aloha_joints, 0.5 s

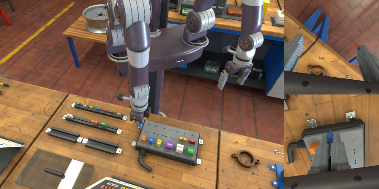R joints -1 31 24 123 -2 2 -54, 336 -185 108, 0 0 -100, -83 56 0, 8. L joints 14 3 31 123 0 23 -14, 318 252 216, 0 0 -100, 0 100 0, 94. Torso joints 830. Base. Camera 816 -319 855, -64 20 -74, 29 96 0
[0.240, 0.050, 0.543, 2.139, -0.004, 0.409, -0.236, 1.00, -0.015, 0.542, 0.425, 2.146, -0.031, 0.029, -0.935, 0.08, 0.830, 0.000, 0.000, 0.000]

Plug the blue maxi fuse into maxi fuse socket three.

[0.241, 0.050, 0.543, 2.140, -0.001, 0.409, -0.241, 1.00, -0.304, 0.700, 0.331, 1.879, -0.011, 0.225, -0.667, 0.00, 0.831, 0.000, 0.000, 0.000]
